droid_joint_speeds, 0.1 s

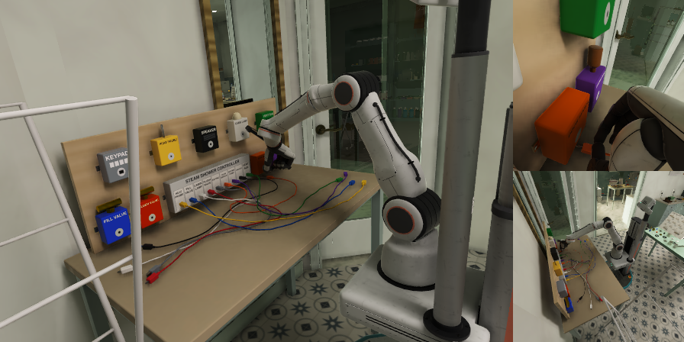R joints 12 23 92 -62 51 102, 738 -254 39, 42 0 -91, 1 -100 0, 0, tips 24 56 155, 27 75 157, 9 62 105, -14 57 94, -31 55 85. Torso joints 326. Base. Camera -161 821 485, 65 -70 -30, -75 -65 -10

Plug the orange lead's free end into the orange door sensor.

[-0.01, 0.02, -0.02, -0.01, 0.01, 0.01, 1.00, 0.000, 0.000, 0.000, 0.000, 0.000, 0.000, 0.000, 0.000, -0.018, 0.000, -0.003, -0.013, 0.000, 0.000, -0.010, 0.000, 0.000, 0.000, 0.00]
